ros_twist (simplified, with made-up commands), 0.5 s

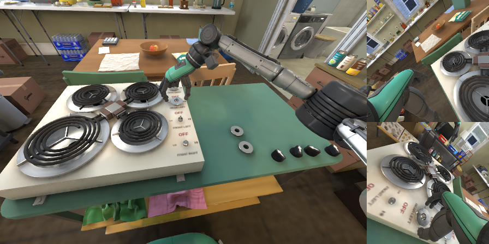R 602 -71 889, 2 -1 -100, 9 100 -1, 59, tips 15 10 125, 24 84 125, 6 84 125, -10 40 64, -22 39 58. L 517 380 1024, 0 0 -100, -100 0 0, 96, tips 15 12 123, 21 -106 124, 4 -106 125, -13 -107 122, -28 -104 102. Base. Head -10 33. Camera 193 -15 1192, 67 -14 -73, -17 -98 4

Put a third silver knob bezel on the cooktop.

right_twist: {linear: {x: -0.106, y: -0.115, z: 0.029}, angular: {x: 0.00, y: 0.01, z: 0.18}}
right_gripper: {position: 0.059}
right_thumb: {thumb_x: 0.000, thumb_y: 0.000, thumb_z: 0.000}
right_index: {index_x: 0.000, index_y: 0.000, index_z: 0.000}
right_middle: {middle_x: 0.000, middle_y: 0.000, middle_z: 0.000}
right_ring: {ring_x: 0.000, ring_y: 0.000, ring_z: 0.002}
right_little: {little_x: 0.000, little_y: 0.000, little_z: 0.000}
left_twist: {linear: {x: 0.000, y: 0.000, z: 0.000}, angular: {x: 0.00, y: 0.00, z: 0.00}}
left_gripper: {position: 0.096}
left_thumb: {thumb_x: 0.000, thumb_y: 0.000, thumb_z: 0.000}
left_index: {index_x: 0.000, index_y: 0.000, index_z: 0.000}
left_middle: {middle_x: 0.000, middle_y: 0.000, middle_z: 0.000}
left_ring: {ring_x: 0.000, ring_y: 0.000, ring_z: 0.000}
left_little: {little_x: 0.000, little_y: 0.000, little_z: 0.000}
cmd_vel: {linear: {x: 0.000, y: 0.000}, angular: {z: 0.000}}
head: {pan: 0.00, tilt: 0.00}
